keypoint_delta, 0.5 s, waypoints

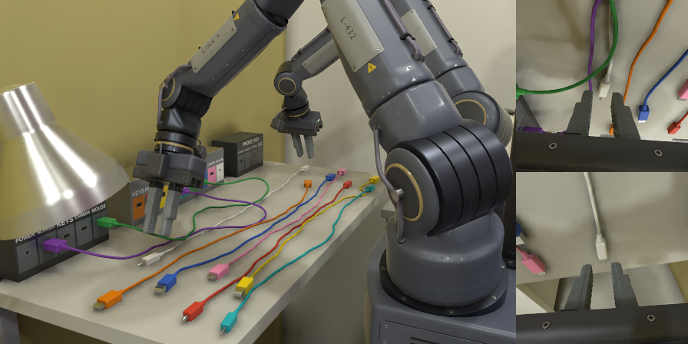R 127 294 1361, 23 91 36, -84 0 54, 21. L -163 294 789, -18 91 -38, 89 -1 -45, 21. Base. Camera 345, 0 25 97, 100 0 0

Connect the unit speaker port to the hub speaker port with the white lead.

R500528498498501504496501501 L502528477484500502490499511 B500500500
